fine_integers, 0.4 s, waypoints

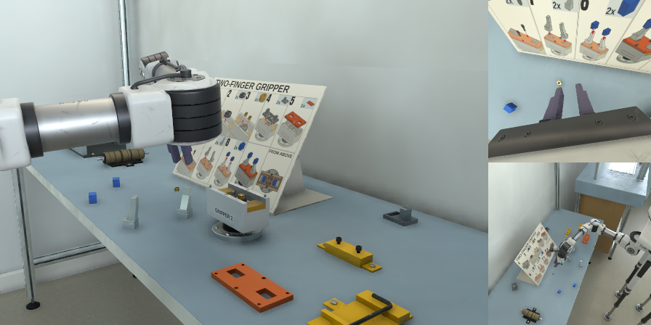R 694 416 893, 27 25 -93, 64 -77 -2, 24. Base. Camera 433 -623 1141, 36 90 -24, 93 -37 0
69376,41623,89268,-27804,-9944,-5182,2438,0,0,0

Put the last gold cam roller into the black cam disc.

68794,45707,85131,-27386,-10911,-5279,2438,-1,-1,0
